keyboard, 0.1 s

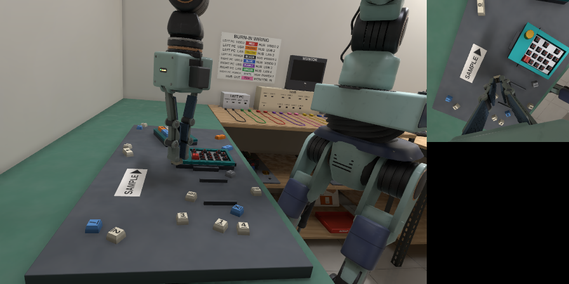R -55 165 468, -1 100 -1, 63 1 77, 12. Camera 253, 3 29 96, 100 -10 0

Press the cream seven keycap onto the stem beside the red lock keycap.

> d11 w20 q10 x12
